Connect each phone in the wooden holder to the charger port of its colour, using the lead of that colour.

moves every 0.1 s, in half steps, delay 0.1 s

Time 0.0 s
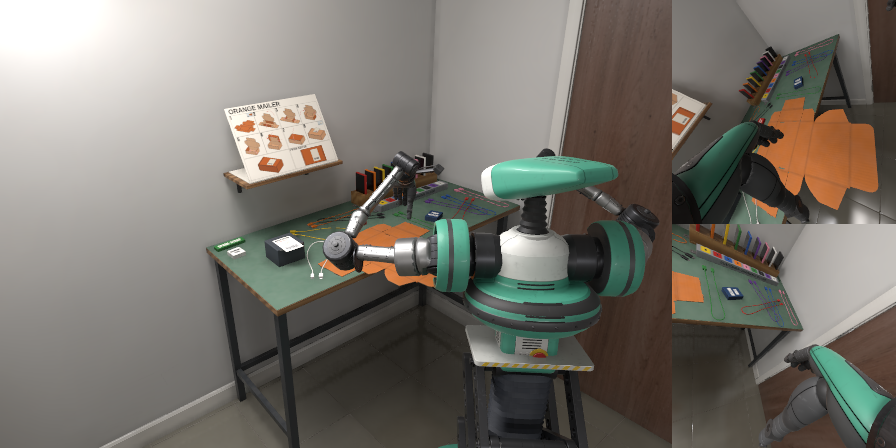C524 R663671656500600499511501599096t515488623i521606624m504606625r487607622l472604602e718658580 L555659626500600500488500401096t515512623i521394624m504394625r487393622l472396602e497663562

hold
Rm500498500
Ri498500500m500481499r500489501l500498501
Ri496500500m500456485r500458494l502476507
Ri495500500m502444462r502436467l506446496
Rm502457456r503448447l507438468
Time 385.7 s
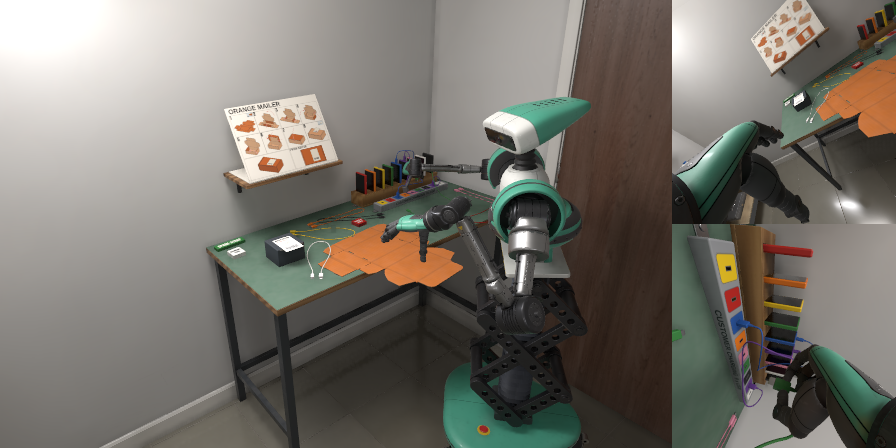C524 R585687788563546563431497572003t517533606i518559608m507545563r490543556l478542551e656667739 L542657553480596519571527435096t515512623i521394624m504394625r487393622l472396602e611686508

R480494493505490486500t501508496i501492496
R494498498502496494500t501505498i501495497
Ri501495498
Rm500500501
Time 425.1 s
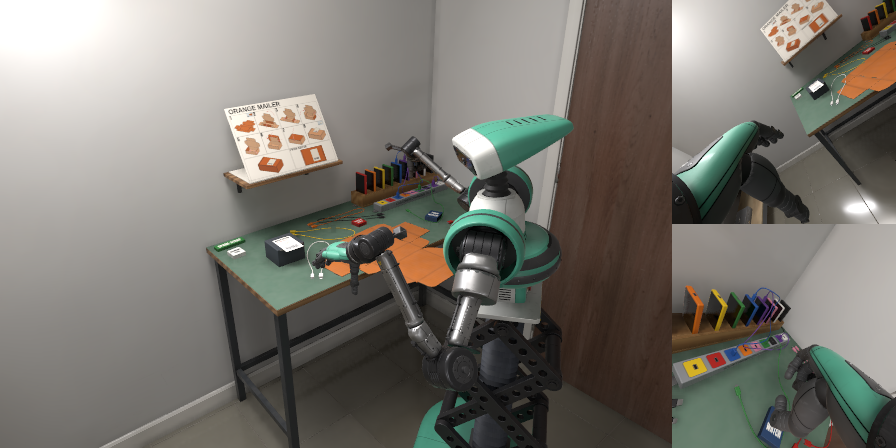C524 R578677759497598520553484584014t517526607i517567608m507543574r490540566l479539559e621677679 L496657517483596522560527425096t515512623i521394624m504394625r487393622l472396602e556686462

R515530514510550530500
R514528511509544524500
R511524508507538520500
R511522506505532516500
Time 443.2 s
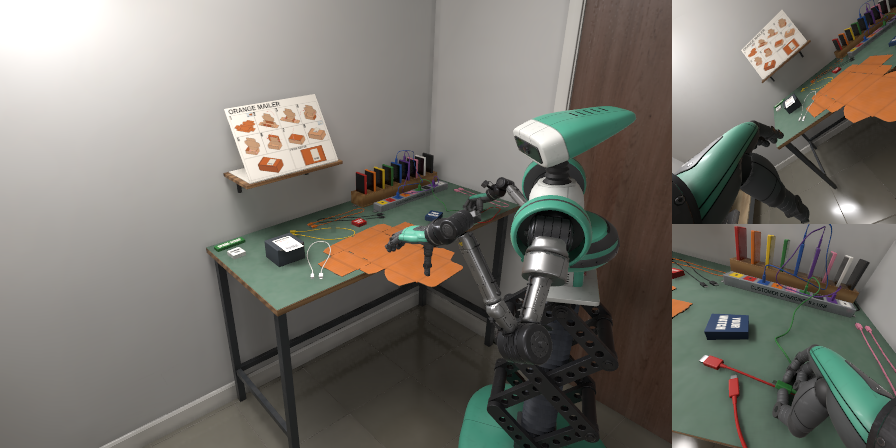C524 R642727755464591481452499588001t518535606i518559608m506543570r490541563l478540557e696703666 L544657537483596522559527424096t515512623i521394624m504394625r487393622l472396602e604686481

Rr500500501
R502512497m500500501
Rt499500500
hold
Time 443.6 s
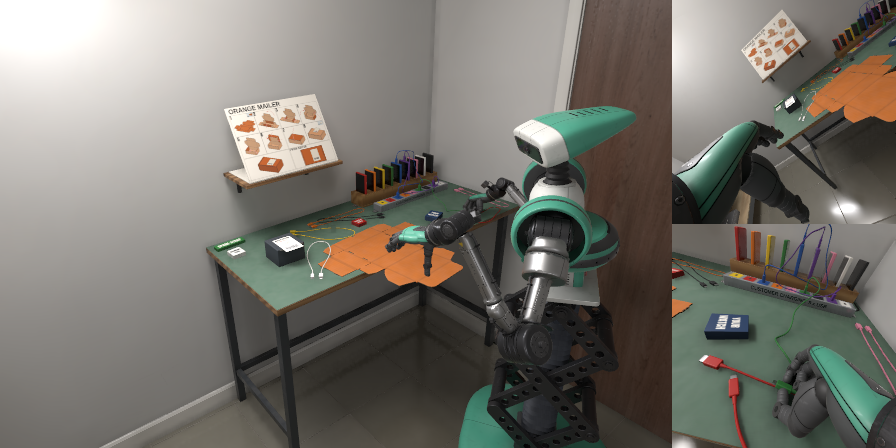C524 R642727755464591481452499588001t518535606i518560607m506543571r490541564l478540557e696703666 L544657537483596522559527424096t515512623i521394624m504394625r487393622l472396602e604686481

hold
R501502498t500502500i500497500
R501490498m500501499r500500499l501500499
R500478500500502500500m500501498r500500498
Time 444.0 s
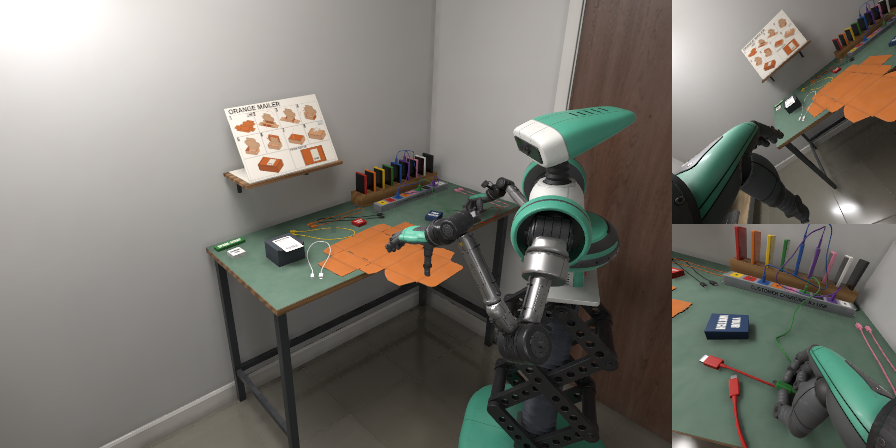C524 R642727754465592481452500587001t518535606i518560608m506543571r490541564l479540557e696703666 L544657537483596522559527424096t515512623i521394624m504394625r487393622l472396602e604686481

R498468499502504501500l500500498
R496476492502512501500r500500498
R492488487499522502500m500500499
R488498486499526502500
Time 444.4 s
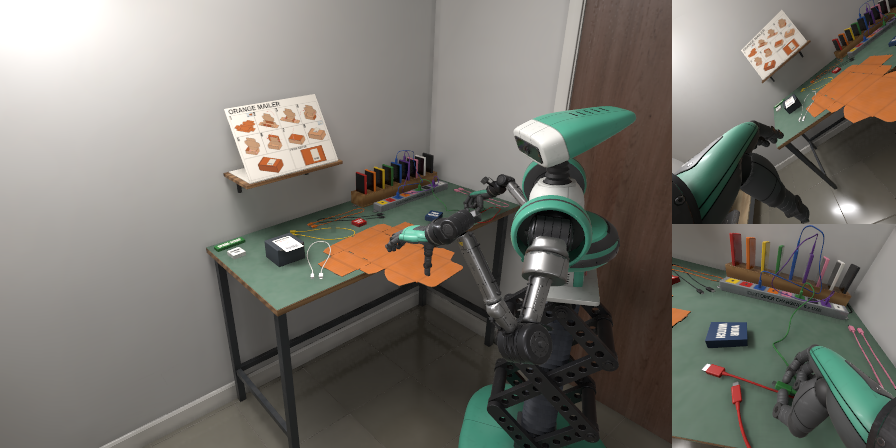C524 R641722753462591484460499592002t518535606i518559608m506544569r490541561l478540555e696704664 L544657537483596522559527424096t515512623i521394624m504394625r487393622l472396602e604686481

R488498486500528500500
R488500486500528500500
R489500484500526500500
R489500484500526500500
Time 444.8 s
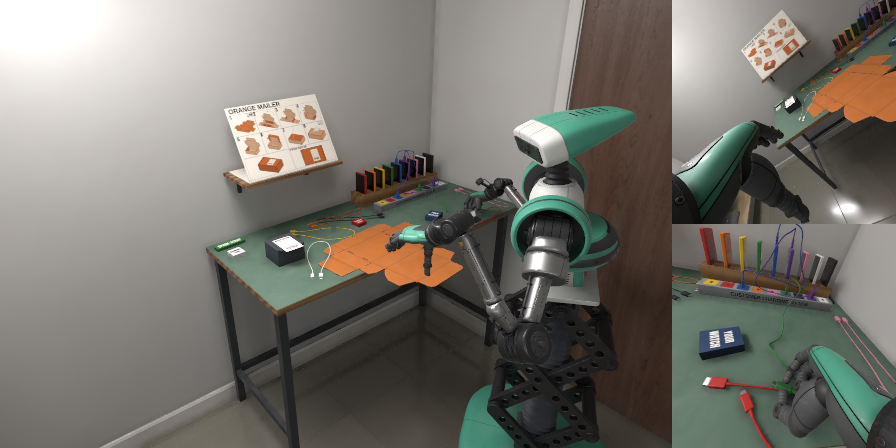C524 R639722750460591492479499598002t518535606i518559608m506544568r490541561l478540555e694708657 L544657537483596522559527424096t515512623i521394624m504394625r487393622l472396602e604686481

R486498485498526499500
R486500485498528499500
R489500484500528500500
R489500484500526500500e491508478
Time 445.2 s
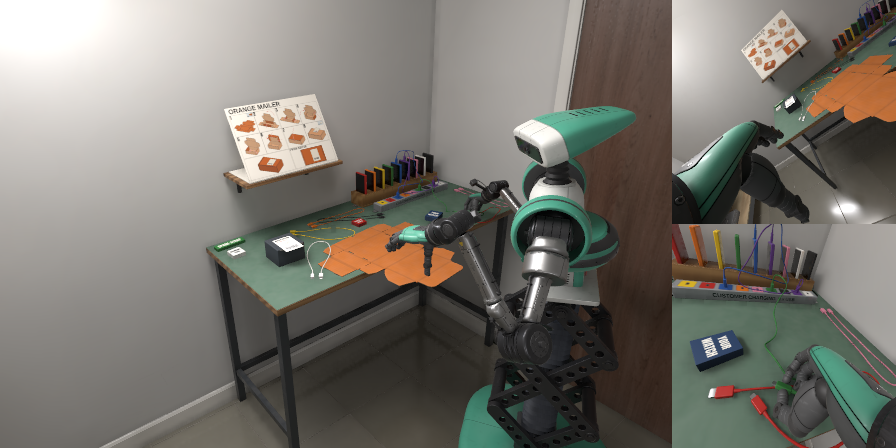C524 R636722747459591500499499600002t518535606i518559608m506544568r490541561l478540555e689711651 L544657537483596522559527424096t515512623i521394624m504394625r487393622l472396602e604686481

R488498486500526500500e506502489
R488500486500528500500e512498494
R486500485500528500500e508498496
R488500483497526500500e496502495
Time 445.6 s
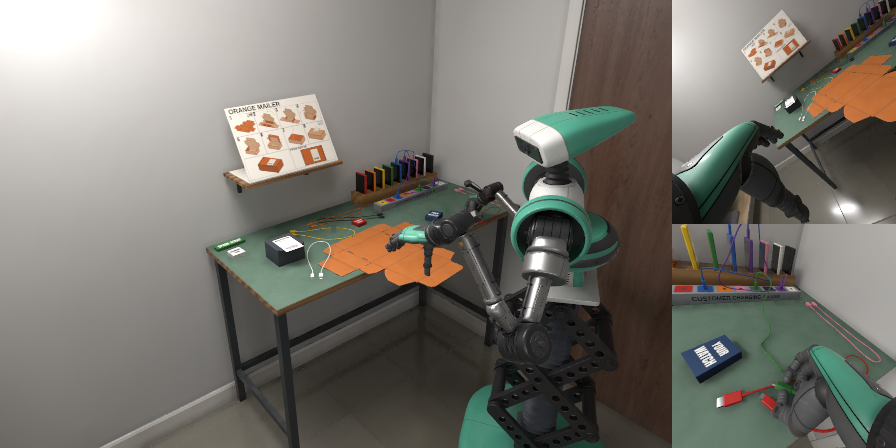C524 R633722745460591508519499598002t518535606i518559608m506544568r490541561l478540555e691711649 L544657537483596522559527424096t515512623i521394624m504394625r487393622l472396602e604686481

R488500483497526500500e494502498
R486500485500526500500e496500502
R488500486500526500500e493502500
R493508490500518500500e494502501
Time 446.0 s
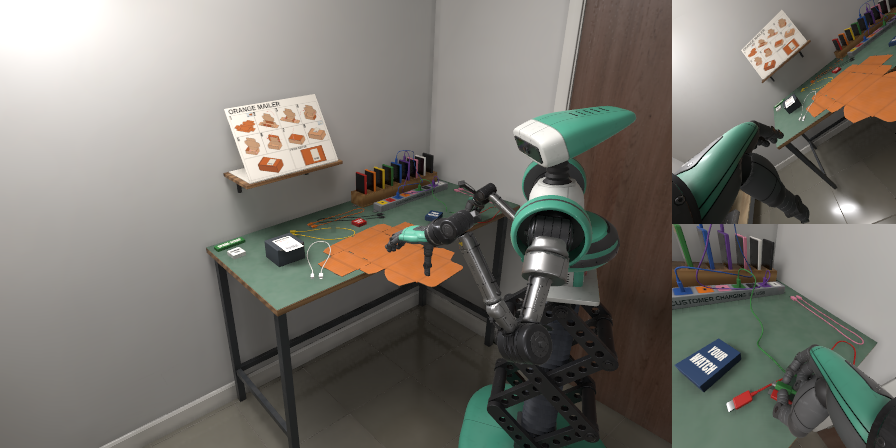C524 R631722742462591515537500593002t517535606i518559608m506544568r490541561l478540555e689711649 L544657537483596522559527424096t515512623i521394624m504394625r487393622l472396602e604686481

R495514494498510499500e502500501
Re506498502
R500502500500502500500
R500500500
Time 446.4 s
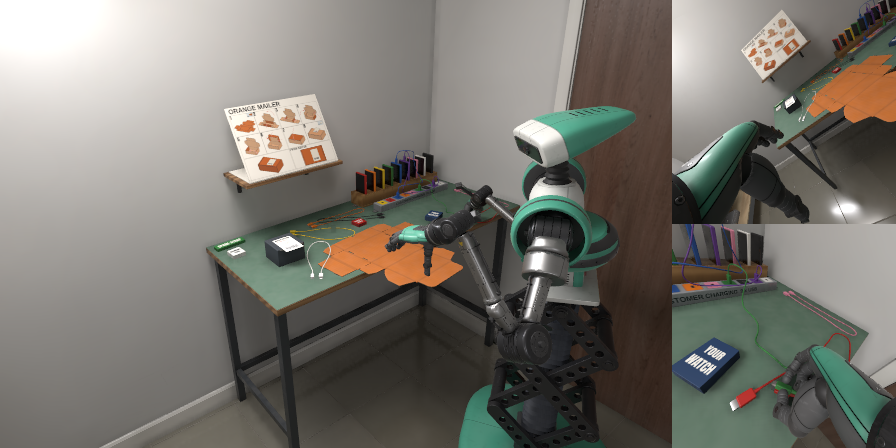C524 R630724741463591517542500591002t517535606i518559608m506544568r490541561l478540555e690711649 L544657537483596522559527424096t515512623i521394624m504394625r487393622l472396602e604686481

hold
hold
R500502500i500498499
R500504500t500501499m500500501
R500506500i500499499r500500501l501500501
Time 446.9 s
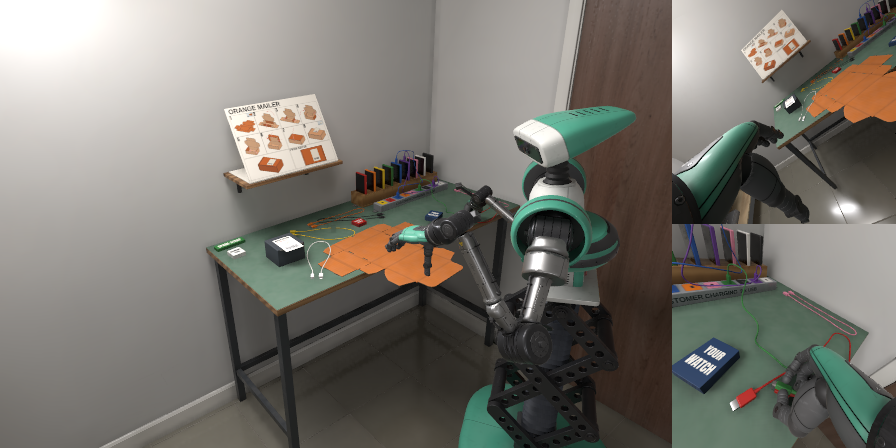C524 R630724741463591517542500591002t517535606i518559608m506544569r490541561l478540555e689711649 L544657537483596522559527424096t515512623i521394624m504394625r487393622l472396602e604686481

Rm500500502
R501504498r500500502
R501506498m500500502l500500501
R500506500
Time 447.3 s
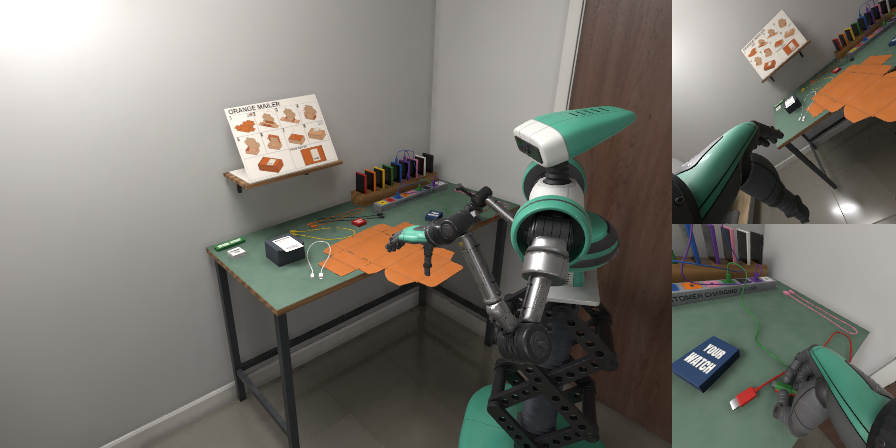C524 R630725741463591517542500591002t517534606i518559607m506544570r490541563l479540556e690711648 L544657537483596522559527424096t515512623i521394624m504394625r487393622l472396602e604686481

R500506500i500499500
R500508500r500500501l500500501
R500510500m500500501
R500510500
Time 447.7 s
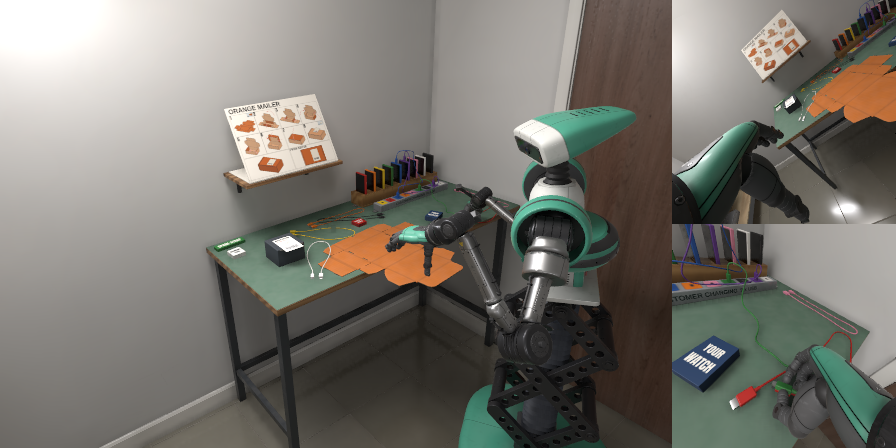C524 R630725741463591517542500591002t517534606i518559607m506544571r490541564l478540557e690711648 L544657537483596522559527424096t515512623i521394624m504394625r487393622l472396602e604686481

R500510500
hold
hold
Rt501503499
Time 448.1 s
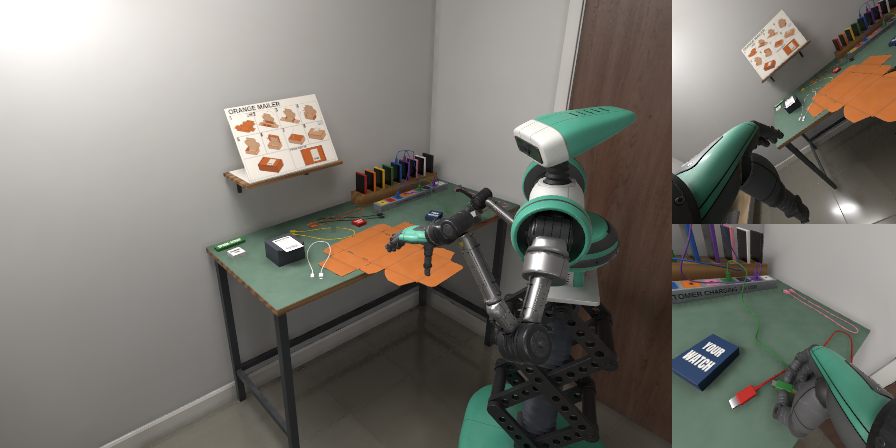C524 R630726741463591517542500591002t517534606i518559607m506543572r490541564l478540558e690711648 L544657537483596522559527424096t515512623i521394624m504394625r487393622l472396602e604686481

R500504500t501506498i500496500m500500499r500500499
R500502500t501509496i501493498m500500497r500500497l500500498
Rt501510495i501492497
R500500500m500500497r500500497l501501498
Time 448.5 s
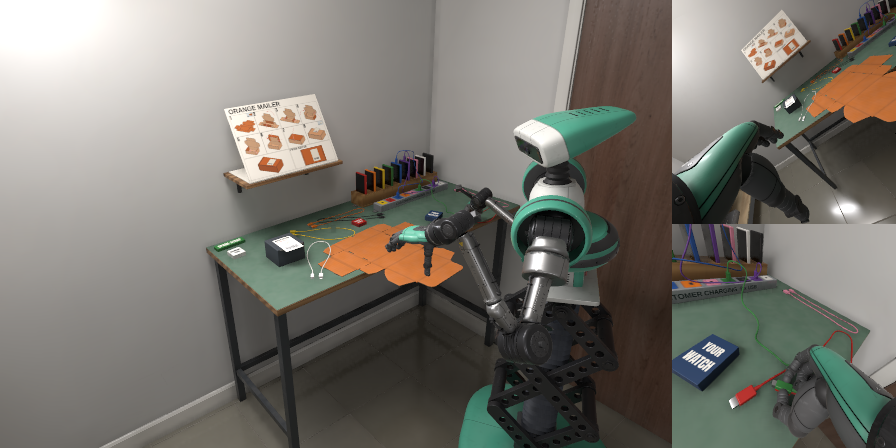C524 R630726741463591517542500591001t518535606i518558607m506544569r490541562l478540556e690711648 L544657537483596522559527424096t515512623i521394624m504394625r487393622l472396602e604686481

R500498500m500500497r500500497l501501498
R500494500m500500497l501501498
R500490500t501507496i501494498m500500497r500501497l500500498
R500486500t501504498i501497499m500500497l500500498
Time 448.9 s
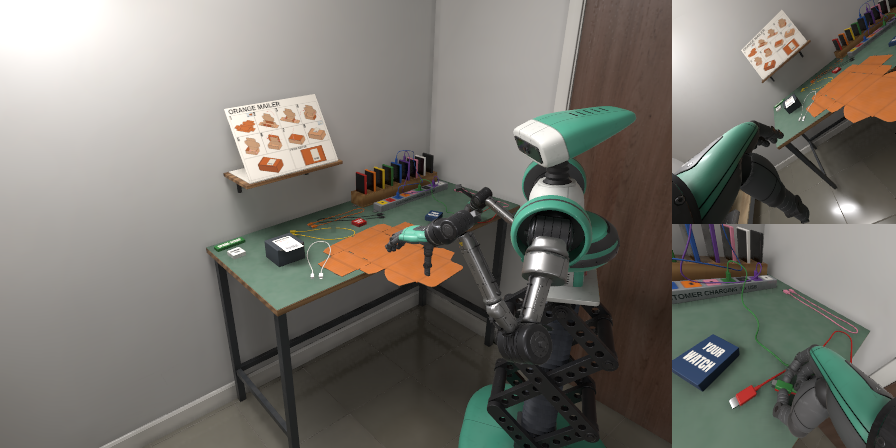C524 R630725741463591517542500591001t518535606i518559607m506544566r490541559l479541554e689711648 L544657537483596522559527424096t515512623i521394624m504394625r487393622l472396602e604686481

R500482500m500501498l500500498
R500478500r499501499l500501498
R500476500r499501499
hold
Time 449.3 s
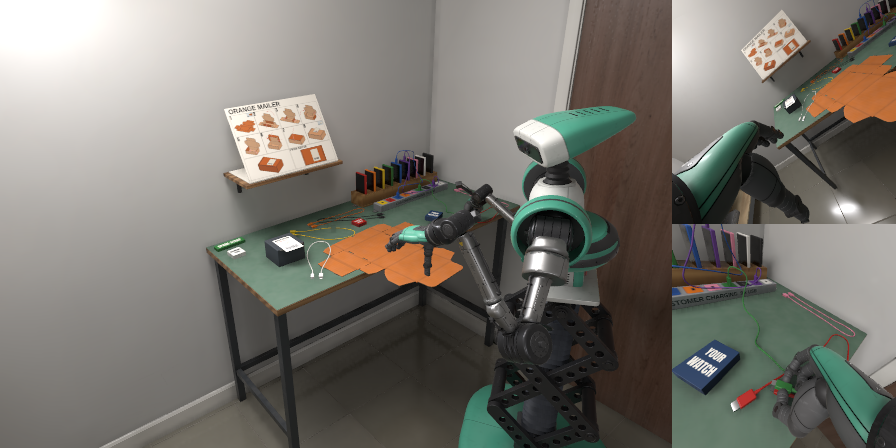C524 R630721741463591517542500591002t518535606i519559608m506544564r490542557l478541551e689711650 L544657537483596522559527424096t515512623i521394624m504394625r487393622l472396602e604686481

hold
R500500500
hold
R500496500t500505497i500496498
R500482503t500506497i500495498m500500499
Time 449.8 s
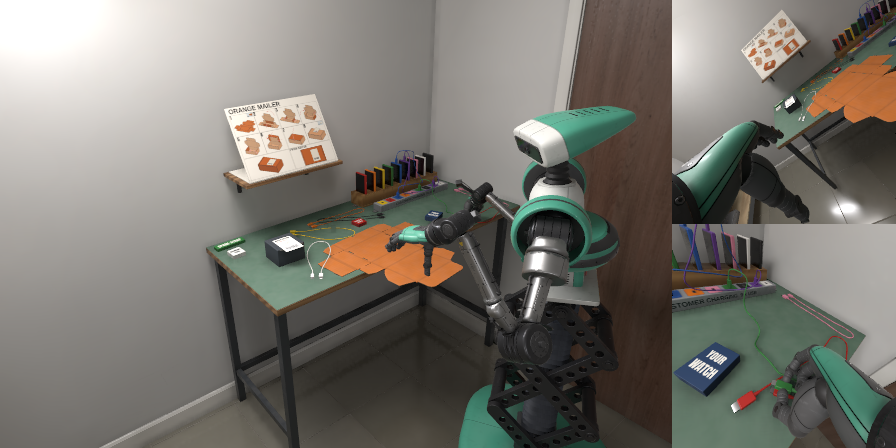C524 R630720741463591517542500591002t518535606i519559608m506544564r490543557l478542551e689711650 L544657537483596522559527424096t515512623i521394624m504394625r487393622l472396602e604686481

R501464506
R502438517t501506497e490490543
R504416531r500501499e483482562
R510400543500500497500e478472579
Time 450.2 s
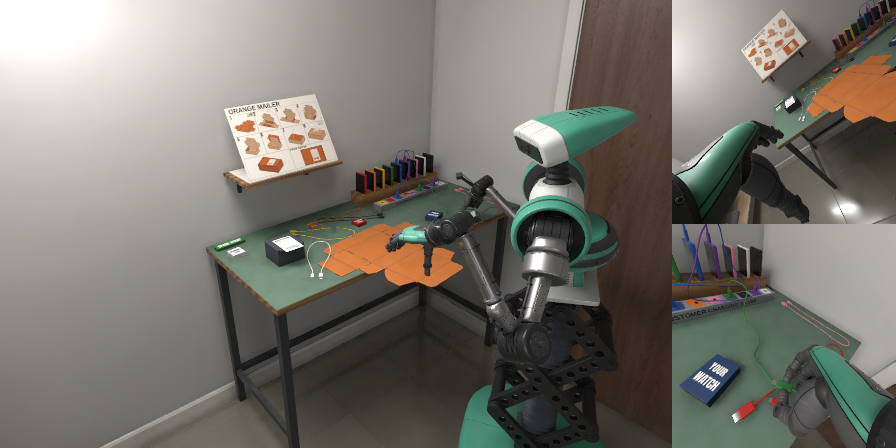C524 R631708744463591517542500591001t518535606i518559608m506544563r490543556l478542551e686709658 L544657537483596522559527424096t515512623i521394624m504394625r487393622l472396602e604686481

R520398547500498490500
R539414544501494476500
R557434538501492458500
R570450533502490447500
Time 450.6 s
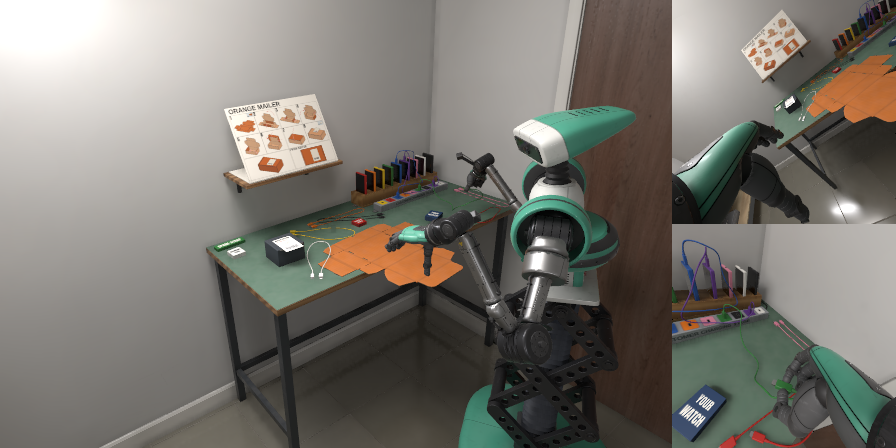C524 R639690754479596517538493592001t518535606i518559608m506544563r490543556l478542551e686700675 L544657537483596522559527424096t515512623i521394624m504394625r487393622l472396602e604686481

R577460531502488441500
R578464529500488440500
R581464526496490439500t501507496m500501500
R582464524493492440500t501508496i501494498e549442534
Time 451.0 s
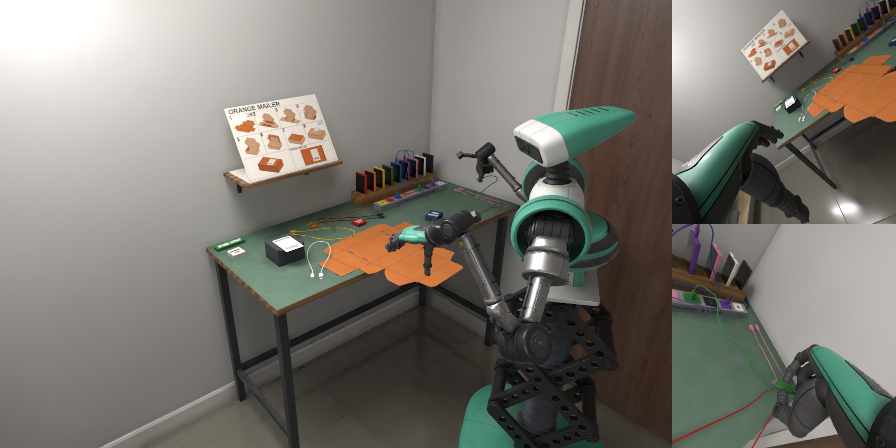C524 R657682760520597516524480595002t518535606i518559608m506545563r490543556l478542551e696689684 L544657537483596522559527424096t515512623i521394624m504394625r487393622l472396602e604686481

R582466521490492440500t501509495i501492497e548442529
R582466521487494440500t501510494i502491496
R583466520484496441500t501509495i502493496
R581468519480498443500t501511495i502492496
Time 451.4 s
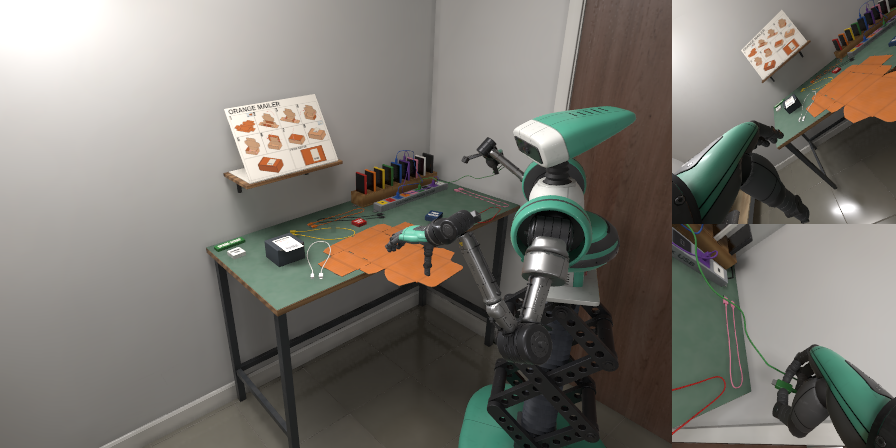C524 R676675764559580509510481598002t518535606i519558608m506545563r490543556l478542551e705678689 L544657537483596522559527424096t515512623i521394624m504394625r487393622l472396602e604686481

R581470516478498443500t501512494i501490495
R579470515476500445500t501513493i501489495
R573470513477502448500
R557478508483502460500
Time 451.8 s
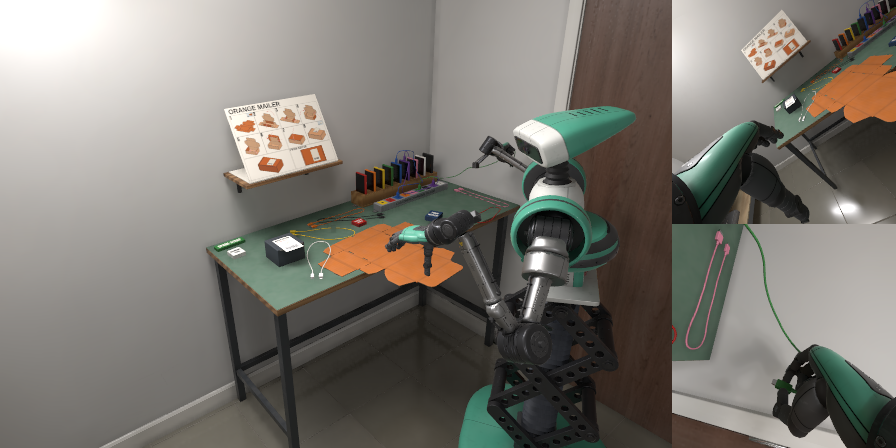C524 R694667767586552498506495600001t518535606i518558608m506545563r490543556l478542551e710670691 L544657537483596522559527424096t515512623i521394624m504394625r487393622l472396602e604686481

R538486506489500474500i502489494
R519494502494500488500t501511494
R507496500t500507497i501493497m500500499
Rt500506497i501494497
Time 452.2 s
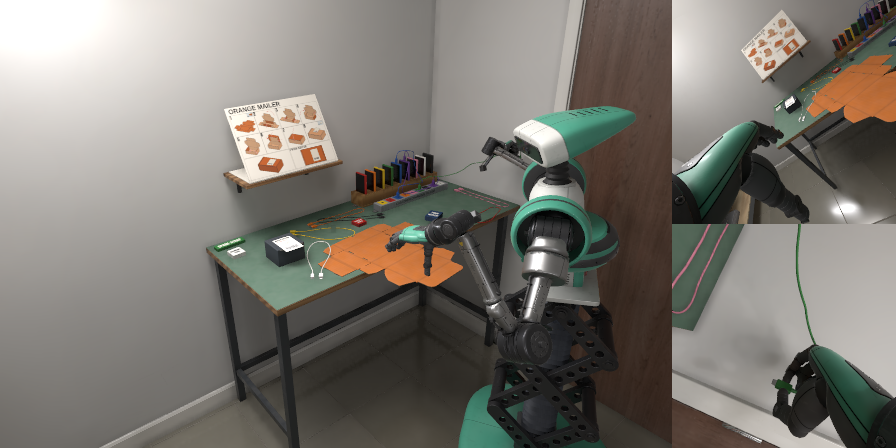C524 R699665767591541495506500600002t518535606i518558608m506545563r490543556l478542551e712669691 L544657537483596522559527424096t515512623i521394624m504394625r487393622l472396602e604686481

hold
hold
hold
hold
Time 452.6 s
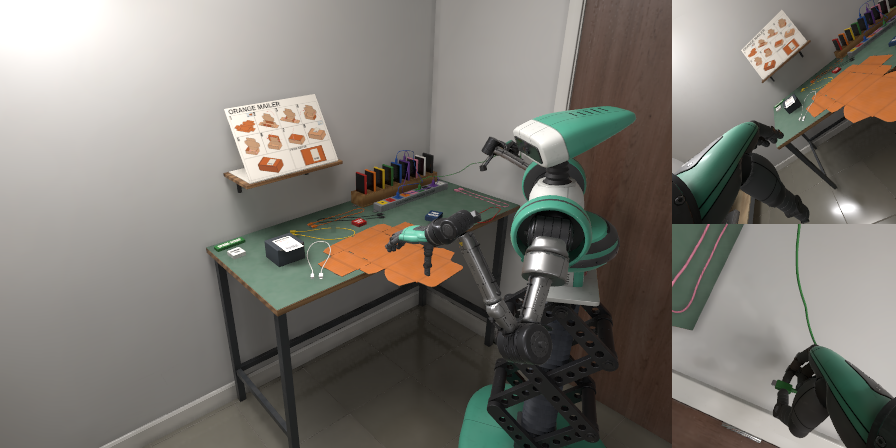C524 R699665767591541495506500600002t517535606i518558608m506545562r490543556l478542551e712669691 L544657537483596522559527424096t515512623i521394624m504394625r487393622l472396602e604686481

hold
B500499501
B500495508
B500488520
R500502503 B500481533
B501474545
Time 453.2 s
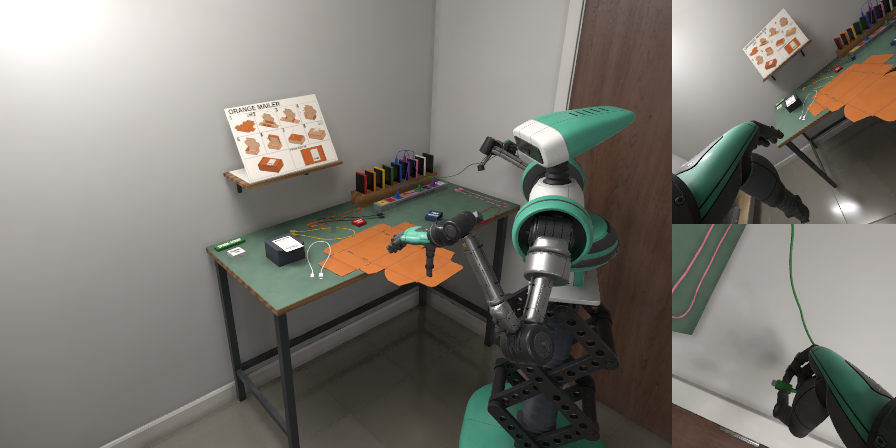C524 R693664771591541499502500600002t517535606i518558608m506545562r490543556l478542551e707669697 L547657534483596521562528427096t515512623i521394624m504394625r487393622l472396602e611686482

B502467555
B502462564
B502458570
B503456575
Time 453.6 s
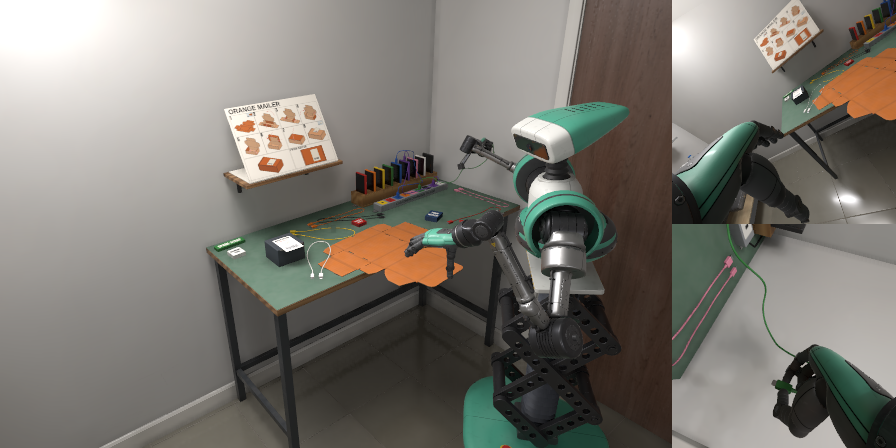C524 R665665787590541514485500599002t517535606i518558608m506545562r490543556l478542551e690669718 L561657530479596518574527438096t515512623i521394624m504394625r487393622l472396602e634686489

B503454578
B503454579
B503455578
B503457574
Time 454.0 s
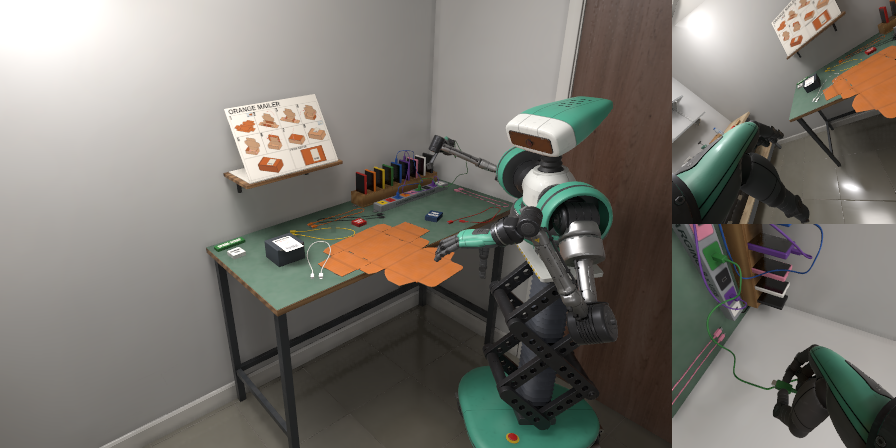C524 R623665801585541534463500593002t517535606i518558608m506545562r490543556l478542551e663669739 L580657527476596513586528456096t515512623i521394624m504394625r487393622l472396602e661686503

B502460567
B502465559
B501471550
B501477539
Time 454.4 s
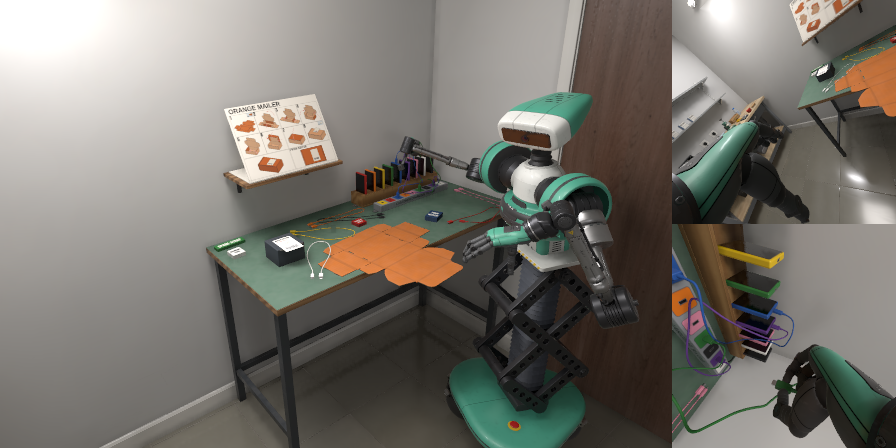C524 R586665805577541549446500584002t517535606i518558608m506545562r490543556l478542551e639669751 L596657528474596508592527473096t515512623i521394624m504394625r487393622l472396602e679686518

B500484527
B500492514
hold
hold
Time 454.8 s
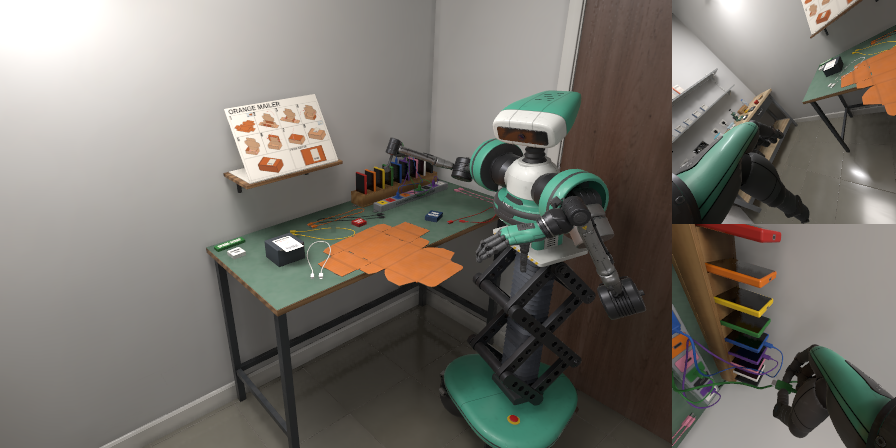C524 R573665805573541554440500580002t517535606i518558608m506545562r490543556l478542551e632669753 L602657529473596506594527480096t515512623i521394624m504394625r487393622l472396602e684686523

hold
hold
hold
hold
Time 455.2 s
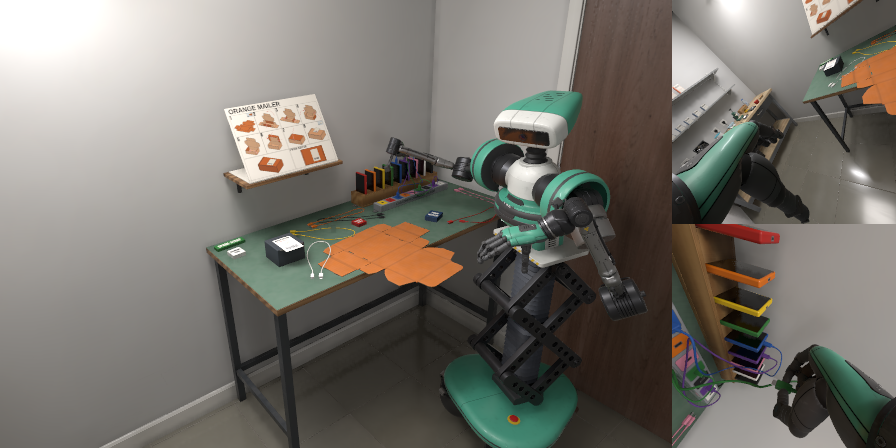C524 R573665804573541554440500580002t517535606i518558608m506545562r490543556l478542551e632669753 L602657528473596506594527480096t515512623i521394624m504394625r487393622l472396602e684686523

hold
hold
hold
R485504526
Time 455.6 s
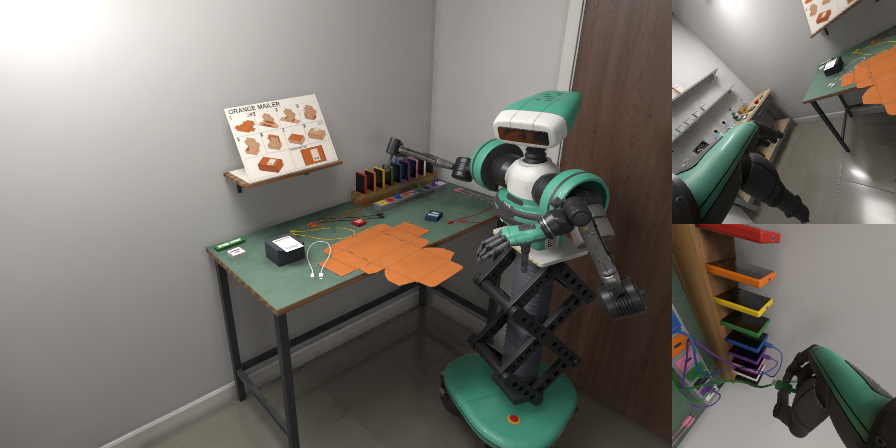C524 R573665804573541554440500580002t517535606i518558608m506545562r490543556l478542551e632669753 L602657528473596506594527480096t515512623i521394624m504394625r487393622l472396602e683686523

R471512556
R454518581t501507497m500500501
R447522593500498500500t501508496i502492496
R448526589t501510495i502491495
